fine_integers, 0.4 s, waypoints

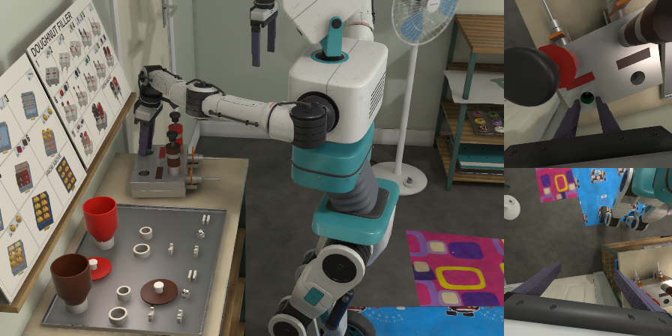R 382 -336 297, 0 0 -100, 0 100 0, 128. L 644 25 75, 17 3 -99, -16 99 0, 38. Base. Camera -351 1618 1128, 31 -79 -52, -93 -37 1
38154,-33569,29747,5,31415,1,12800,64412,2491,7473,-2378,29616,226,3784,0,0,0

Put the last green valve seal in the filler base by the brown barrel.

38153,-33569,29747,5,31414,1,12800,63611,2477,10200,-2985,29433,495,4184,-1,-3,1
